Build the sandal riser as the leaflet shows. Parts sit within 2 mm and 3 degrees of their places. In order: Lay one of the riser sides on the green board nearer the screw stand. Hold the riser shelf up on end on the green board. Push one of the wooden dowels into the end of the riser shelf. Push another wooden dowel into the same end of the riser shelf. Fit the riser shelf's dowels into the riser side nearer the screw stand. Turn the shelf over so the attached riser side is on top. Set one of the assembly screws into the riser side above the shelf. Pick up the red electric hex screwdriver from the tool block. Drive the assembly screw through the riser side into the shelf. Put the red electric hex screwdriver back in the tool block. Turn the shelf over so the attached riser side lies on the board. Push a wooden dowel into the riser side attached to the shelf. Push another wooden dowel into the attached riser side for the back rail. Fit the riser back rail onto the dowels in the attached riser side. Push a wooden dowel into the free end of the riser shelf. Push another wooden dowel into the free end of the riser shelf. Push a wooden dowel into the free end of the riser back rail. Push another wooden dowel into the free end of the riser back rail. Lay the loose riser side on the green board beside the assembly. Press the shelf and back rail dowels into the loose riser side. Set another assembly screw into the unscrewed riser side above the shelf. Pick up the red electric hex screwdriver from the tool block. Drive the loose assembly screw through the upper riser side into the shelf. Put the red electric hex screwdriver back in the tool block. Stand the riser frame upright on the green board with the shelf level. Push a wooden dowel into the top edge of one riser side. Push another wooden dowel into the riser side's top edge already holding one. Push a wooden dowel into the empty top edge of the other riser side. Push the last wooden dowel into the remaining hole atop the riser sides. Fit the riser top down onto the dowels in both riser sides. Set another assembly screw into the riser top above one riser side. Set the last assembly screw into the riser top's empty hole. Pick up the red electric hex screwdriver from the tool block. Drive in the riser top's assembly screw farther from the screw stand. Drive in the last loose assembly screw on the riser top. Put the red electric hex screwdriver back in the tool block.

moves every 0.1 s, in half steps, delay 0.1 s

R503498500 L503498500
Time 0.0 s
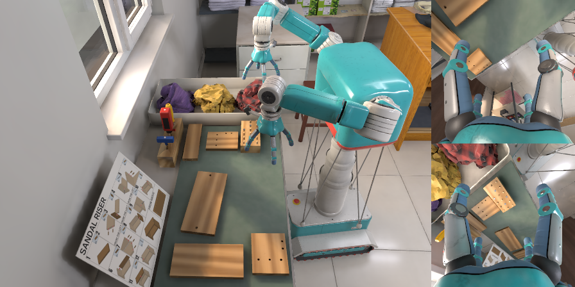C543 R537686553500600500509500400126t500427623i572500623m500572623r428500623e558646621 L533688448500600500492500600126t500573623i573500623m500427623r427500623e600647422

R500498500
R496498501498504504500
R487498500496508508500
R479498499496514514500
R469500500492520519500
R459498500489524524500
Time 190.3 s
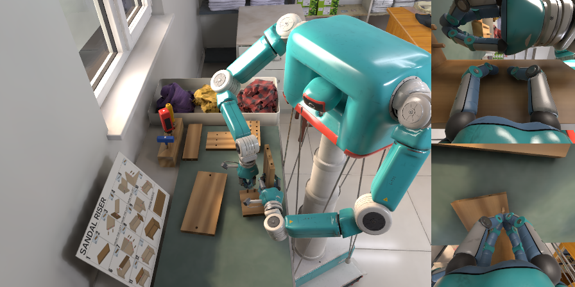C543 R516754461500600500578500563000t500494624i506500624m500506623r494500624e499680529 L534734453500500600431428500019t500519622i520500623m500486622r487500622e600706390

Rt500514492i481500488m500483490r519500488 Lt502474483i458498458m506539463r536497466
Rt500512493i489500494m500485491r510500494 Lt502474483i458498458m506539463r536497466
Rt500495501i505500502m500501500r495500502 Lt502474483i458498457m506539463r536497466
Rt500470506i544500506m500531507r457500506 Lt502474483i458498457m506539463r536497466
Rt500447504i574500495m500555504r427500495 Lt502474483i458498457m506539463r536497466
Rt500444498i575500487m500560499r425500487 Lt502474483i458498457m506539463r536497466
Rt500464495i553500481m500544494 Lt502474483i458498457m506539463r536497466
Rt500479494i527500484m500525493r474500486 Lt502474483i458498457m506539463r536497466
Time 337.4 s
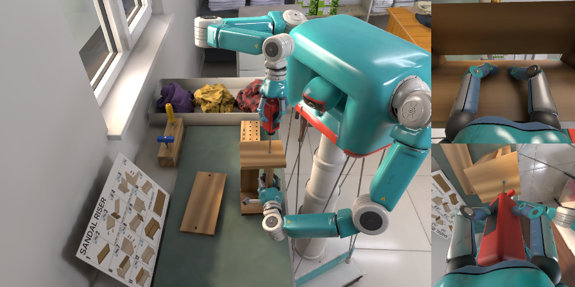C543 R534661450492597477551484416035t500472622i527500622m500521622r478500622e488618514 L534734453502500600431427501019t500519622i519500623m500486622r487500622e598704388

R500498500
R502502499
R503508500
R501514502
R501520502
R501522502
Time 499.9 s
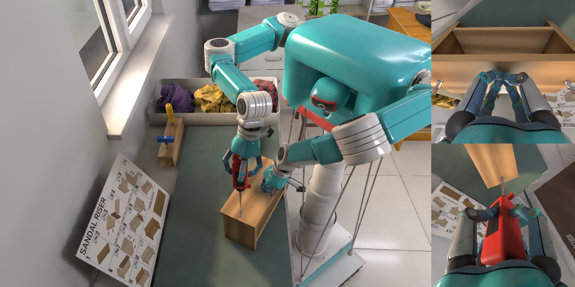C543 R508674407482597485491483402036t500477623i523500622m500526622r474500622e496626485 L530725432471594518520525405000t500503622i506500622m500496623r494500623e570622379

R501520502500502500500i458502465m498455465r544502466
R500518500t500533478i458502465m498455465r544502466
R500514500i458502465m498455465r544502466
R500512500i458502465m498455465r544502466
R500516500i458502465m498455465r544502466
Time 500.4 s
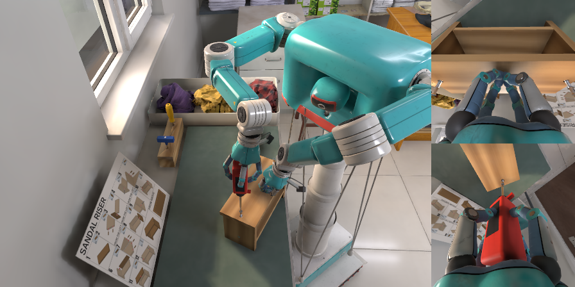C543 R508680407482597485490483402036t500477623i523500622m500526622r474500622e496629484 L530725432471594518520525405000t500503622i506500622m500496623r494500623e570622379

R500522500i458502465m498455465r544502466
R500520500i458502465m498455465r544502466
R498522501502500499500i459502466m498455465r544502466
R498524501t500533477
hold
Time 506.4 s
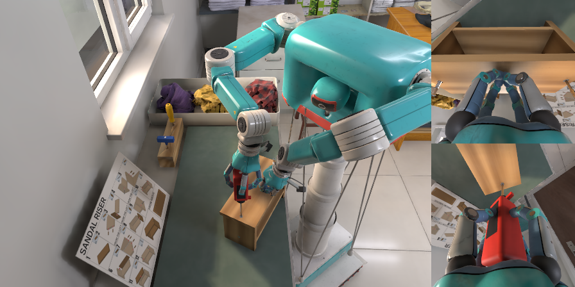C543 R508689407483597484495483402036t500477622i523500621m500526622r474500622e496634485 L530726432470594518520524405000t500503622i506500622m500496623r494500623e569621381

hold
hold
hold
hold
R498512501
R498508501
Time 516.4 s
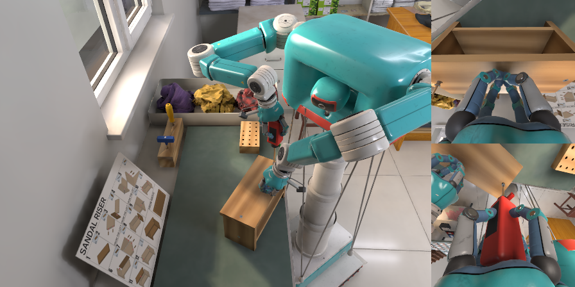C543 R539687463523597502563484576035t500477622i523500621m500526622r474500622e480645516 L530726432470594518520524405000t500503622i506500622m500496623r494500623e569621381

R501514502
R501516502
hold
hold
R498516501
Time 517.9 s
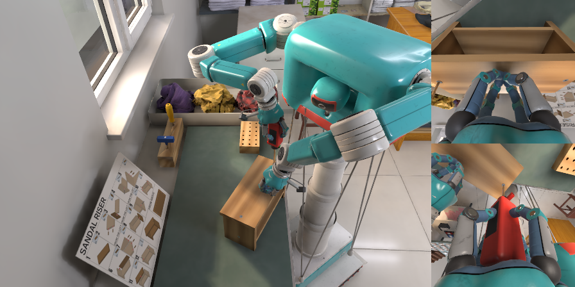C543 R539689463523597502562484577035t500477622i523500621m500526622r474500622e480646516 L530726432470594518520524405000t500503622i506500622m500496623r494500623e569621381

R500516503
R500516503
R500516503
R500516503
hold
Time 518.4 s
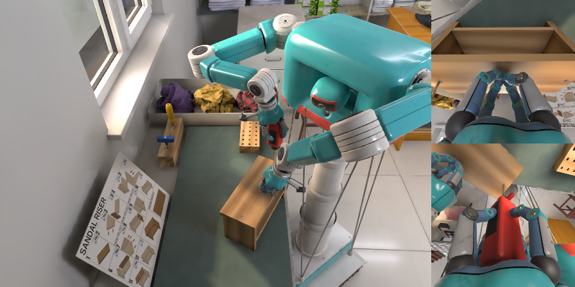C543 R539689463523597502562484577035t500477622i523500621m500526622r474500622e480647517 L530726432470594518520524405000t500503622i506500622m500496623r494500623e569621381

hold
hold
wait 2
R500510503
R500508503
R498504501503510500500
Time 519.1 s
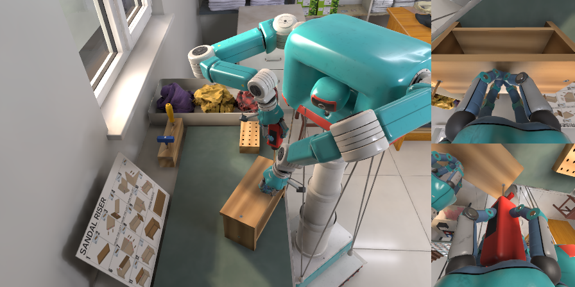C543 R539689463523597502561484578035t500477622i523500621m500526622r474500622e480647516 L530726432470594518520525405000t500503622i506500622m500496623r494500623e569621381

R498500501503508500500
R498498501503504500500
R498496501503500500500
R500496500502498499500
R500494500500496500500
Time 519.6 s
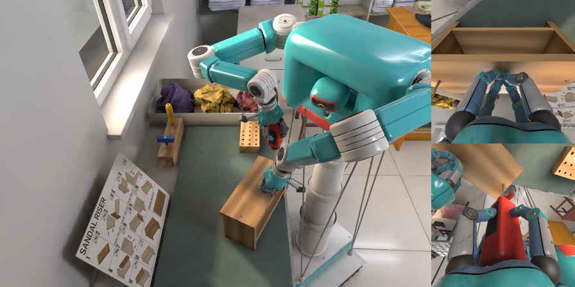C543 R539689463523597504557483580035t500477622i523500621m500526622r474500622e481646516 L530726432471594518520525405000t500503622i506500622m500496623r494500623e569621381

R500492500500494500500
R500492500501496502500
R502492499501496502500
hold
hold
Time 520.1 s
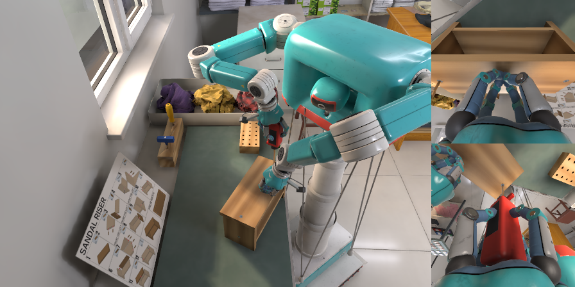C543 R539689463522597506552483584035t500477622i523500621m500526622r474500622e481646515 L530726432471594518520525405000t500503622i506500622m500496623r494500623e569621381

R500496500500500500500
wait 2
R501490502
R501484502500498500500
R501478502
R500474500
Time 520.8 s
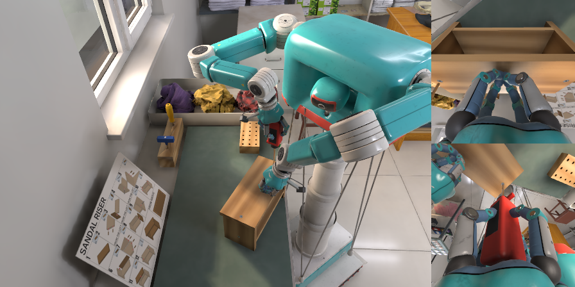C543 R539687463522597506551483584035t500477622i523500621m500526622r474500622e481645514 L530726432471594518520524405000t500503622i506500622m500496623r494500623e569621381

R500476500
R500482500
R501488502
hold
hold
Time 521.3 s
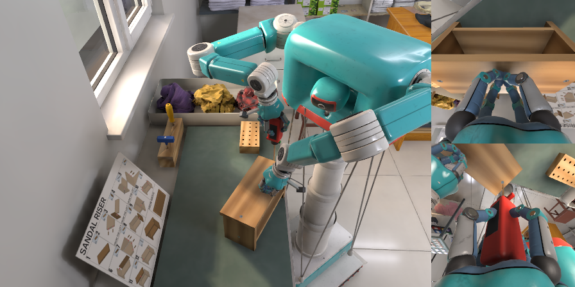C543 R539683463522597506551483584035t500477622i523500621m500526622r474500622e480643514 L530726432471594518520524405000t500503622i506500622m500496623r494500623e569621381

hold
R497488503500504500500 L503498500t500474477i463500462m500537460r538500459e495492509
R491476508502510499500 L503488500t500493492i483500485m500517484r518500483e494476515
R475462523504524499500 L504470499t500519500i514500499m500487498r488500498e497460518
R458452537507538499500 L507454496t500530501i530500501m500468501r470500500e508446506
R439448552507550499500 L515444483i529500502m500469502e519442495
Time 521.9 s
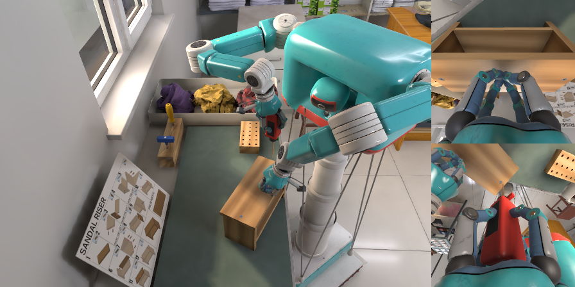C543 R536679465523597506558481579035t500477622i523500621m500526622r474500622e479640518 L531724431471594518520524405000t500506621i508500621m500494621r493500622e568616383

R427454562510558500500 L524442470t500520501r477500502e530438483
R418464570510562500500 L533440455
R413474574508562501500 L541440446t500504500
R410484579508562504500e523466636 L541446446
R407492582509562505500e535464629 L537452454e545438495
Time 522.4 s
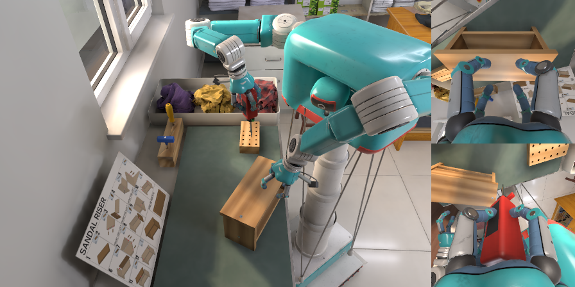C543 R516669482526597500590476537035t500477622i523500621m500526622r474500622e477631549 L537709422471594518520524405059t500537623i536500623m500464623r464500623e577599378

R404500581507562505500e545466618 L527464467e530448509
R402508580505562506500e552470605 L519476479e519464513
R402514580504560507500e554472588 L510486490
R406522577504560507500e552474573
R406526574504562507500e547474557
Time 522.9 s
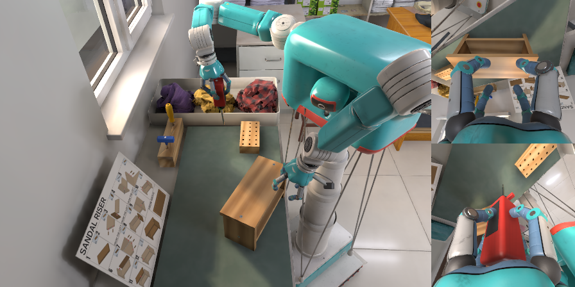C543 R490671503519598492596480480035t500477622i523500621m500526622r474500622e490622579 L543701414471594518520524405060t500537623i536500623m500463623r463500623e585588378

R407530573502562509500
R409536572502562509500
R411540568499562508500
R413544564499562508500
R416548561498562507500
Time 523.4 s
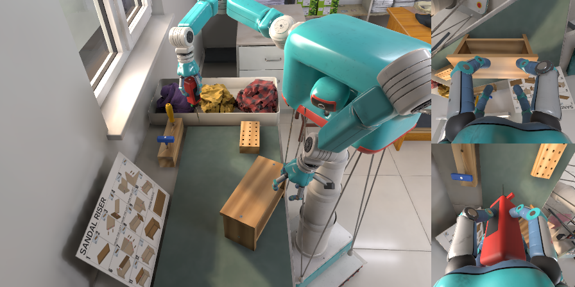C543 R464681522506599485570485430035t500477622i523500621m500526622r474500622e500618590 L544701413471594518520524405060t500537623i536500623m500463623r463500623e585588378

R419552556498562507500
R421554552496562508500
R426558548495562507500
R432560543495558507500
R444556533497550505500
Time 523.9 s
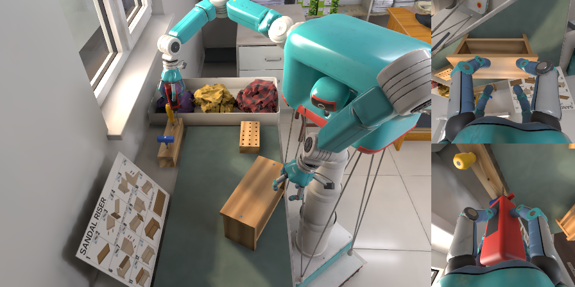C543 R441696536491598483520485403035t500477622i523500621m500526622r474500622e499623591 L543701413471594518520524405060t500537623i536500623m500463623r463500623e585588378

R459550523497538503500
R478534511497522503500
R492520506
R501506502501502502500
R503498500
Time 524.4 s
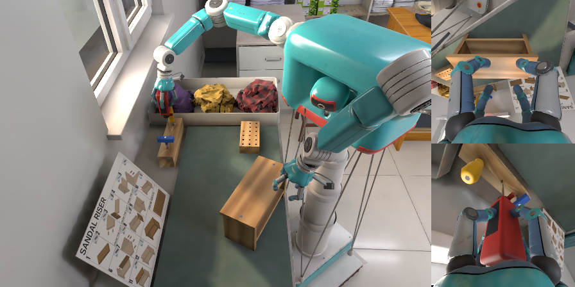C543 R431709542483597484492483402035t500477622i523500621m500526622r474500622e496630589 L543701413471594518520524405060t500537623i536500623m500463623r463500623e585588378

hold
hold
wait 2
R503494500
R503492500
hold
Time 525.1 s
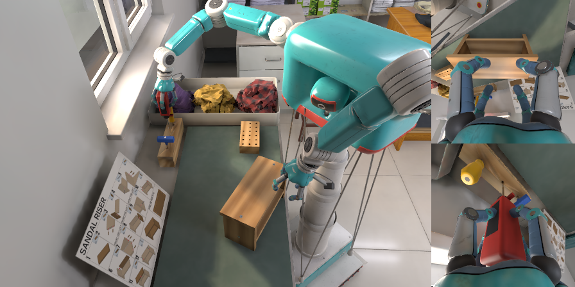C543 R431709542483597485492483402035t500477622i523500621m500526622r474500622e496631588 L543701413471594518520524405060t500537623i536500623m500463623r463500623e585588378

hold
hold
R503502500
R503510503
R503520503e496506495
R503526503e492512494
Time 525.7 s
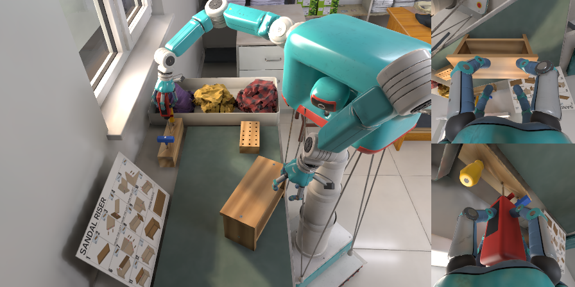C543 R431711542483597485491484402035t500477622i523500621m500526622r474500622e496631588 L543701413471594518520524405060t500537623i536500623m500463623r463500623e585588378

R500526500e494516492
R501522502e496512495
R502514499
R504510502
hold
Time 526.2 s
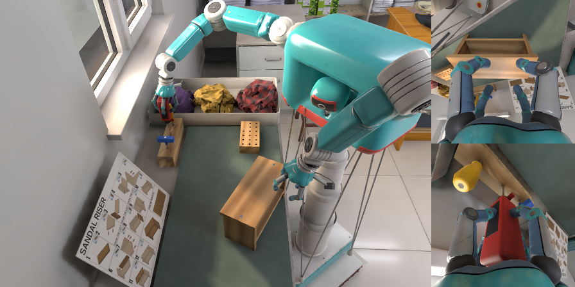C543 R431716542483597485492483402035t500477622i523500621m500526622r474500622e495634587 L544701413471594518520524405060t500537623i536500623m500463623r463500623e585588378

R501510502
hold
hold
L500496500
hold
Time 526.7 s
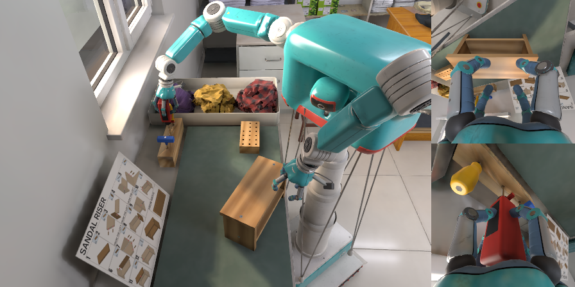C543 R430718542484598485491484402035t500477622i523500621m500526622r474500622e494635587 L543701413471594518520524405060t500537623i536500623m500463623r463500623e585588378

R503498500
R501506502
R501520502
R503530500
R504536502
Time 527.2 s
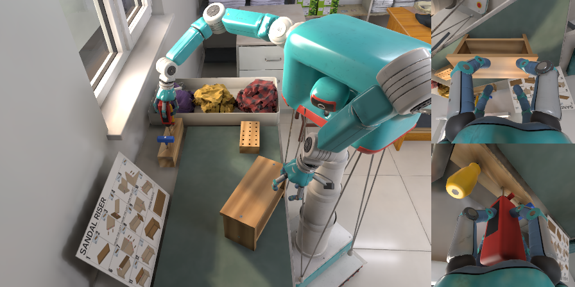C543 R431722542483597485491483402035t500477622i523500621m500526622r474500622e494636586 L543701413471594518520524405060t500537623i536500623m500463623r463500623e585587379

R504536502
R501530502
R503520500
R503510500
R503504500
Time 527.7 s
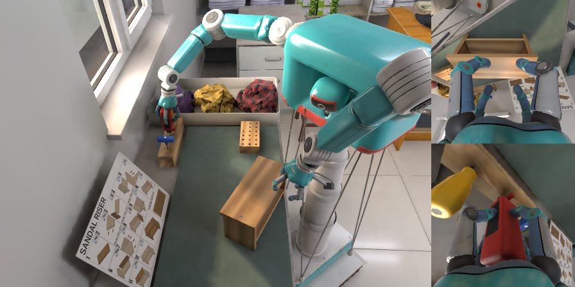C543 R431731542483597485492483402035t500477622i523500621m500526622r474500622e493642584 L543701413471594518520524405060t500537623i536500623m500463623r463500623e585587379

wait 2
R503500500t500522489i471500484m500469483r531500484
Rt500504499i494500499m500494499r506500499
R503498500t500499500i501500500m500501500r499500500
Rt500498500i502500500m500502500r498500500
Rt500497499i503500499m500502499r498500499
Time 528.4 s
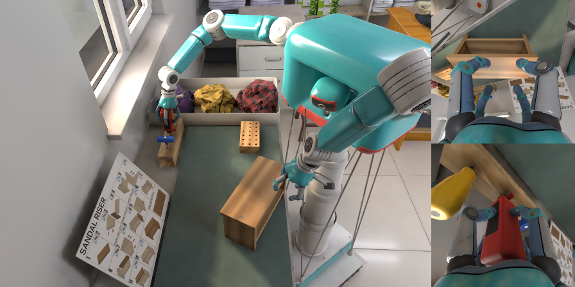C543 R431731542483597485491483402039t500475623i524500623m500527623r472500623e493643584 L543701413471594518520524405060t500537623i536500623m500463623r463500623e585587379

R501498502t500494500i506500500m500505500r495500500
R501490502498500501500t500484500i516500500m500514500r486500500
R500478500t500487501i514500501m500512501
R500458500t500491500m500508500r492500500
R500436500m500503500
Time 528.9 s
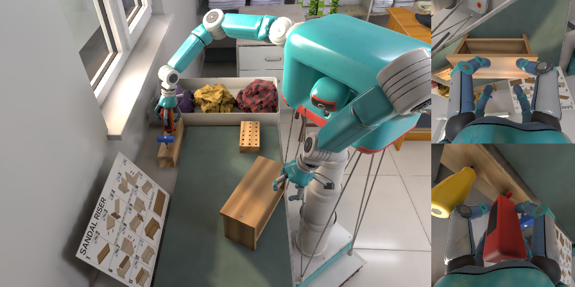C543 R431729542483597484492483402063t500462623i536500622m500538623r462500623e493642585 L543701413471594518520524405060t500537623i536500623m500463623r463500623e585587379

R500422500
R501418502
R511420507
R523426515
R542440530
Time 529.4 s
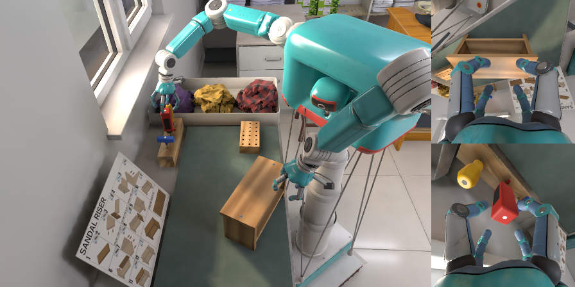C543 R431710542483597484492483402068t500459623i540500623m500541623r459500623e496631589 L543701413471594518520524405060t500537623i536500623m500463623r463500623e585587379

R561454543
R570466551
R569470550
R554478538
R535486523
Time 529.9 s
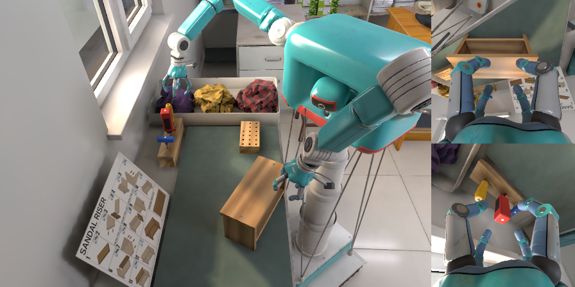C543 R447699553482597485492483402068t500459623i541500623m500541623r459500623e509613597 L543701413471594518520524405060t500537623i536500623m500463623r463500623e585587379

R514492511
R504496505
R501498502
hold
hold
hold
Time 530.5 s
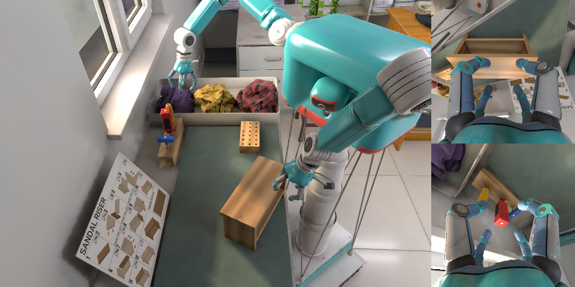C543 R451697556483597484492483402068t500459623i541500623m500541623r459500623e513608598 L543701413471594518520524405060t500537623i536500623m500463623r463500623e585587379

hold
R498500501
hold
R501498502
hold
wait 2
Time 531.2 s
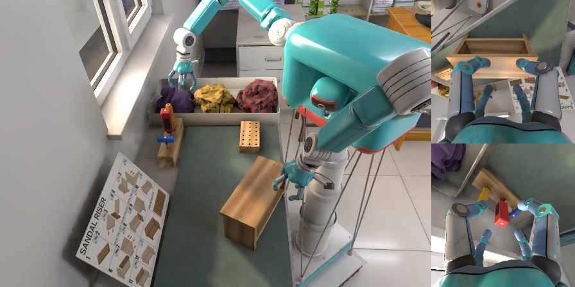C543 R451698556483597484492483402068t500459623i541500623m500541623r459500623e513608598 L543701413471594518520524405060t500537623i536500623m500463623r463500623e585587379

hold
hold
hold
hold
hold
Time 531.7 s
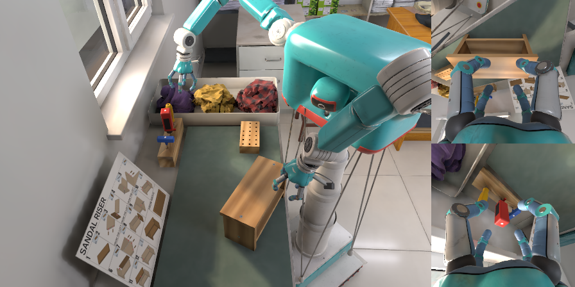C543 R451698556483597484492483402068t500459623i541500623m500541623r459500623e513608598 L543701413471594518520524405060t500537623i536500623m500463623r463500623e585587379

done
